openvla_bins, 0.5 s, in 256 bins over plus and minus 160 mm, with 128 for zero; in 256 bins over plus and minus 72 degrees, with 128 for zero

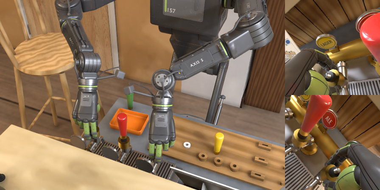R -159 115 1154, 2 75 66, -8 66 -75, 29, tips 16 25 124, 24 69 125, 6 70 124, -10 43 56, -22 42 51. L 41 172 1083, 1 76 65, 7 -65 76, 30, tips 14 -25 124, 24 -70 125, 6 -70 124, -10 -43 56, -22 -42 51. Base. Camera 985, -2 -76 -65

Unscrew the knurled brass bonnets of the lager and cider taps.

128 127 128 126 77 84 39 128 128 128 128 128 128 128 128 128 128 128 128 128 128 128 127 128 127 127 78 85 39 128 128 128 128 128 128 128 128 128 128 128 128 128 128 128 128 128 128
